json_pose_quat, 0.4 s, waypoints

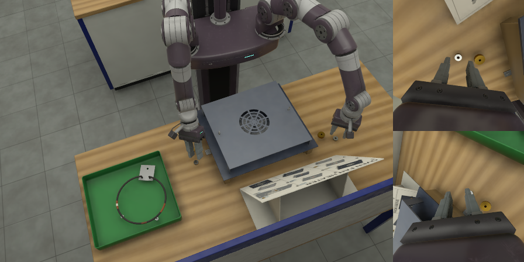R 487 -243 84, 54 -1 -84, -58 -73 -36, 32. L 521 343 55, -1 -1 -100, -57 -82 1, 40. Base. Camera 1088 -285 1277, -51 5 -86, 22 97 -7
{"right": {"position": [0.487, -0.243, 0.084], "rotation": [0.098, -0.891, 0.356, -0.265], "gripper": 0.032}, "left": {"position": [0.521, 0.343, 0.055], "rotation": [0.004, 0.954, -0.299, -0.003], "gripper": 0.040}, "base": [0.000, 0.000, 0.000]}

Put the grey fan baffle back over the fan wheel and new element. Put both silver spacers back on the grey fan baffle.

{"right": {"position": [0.485, -0.245, 0.054], "rotation": [0.005, -0.959, 0.282, -0.033]}, "left": {"position": [0.522, 0.343, 0.047], "rotation": [0.003, 0.953, -0.302, -0.002]}, "base": [0.000, 0.000, 0.001]}
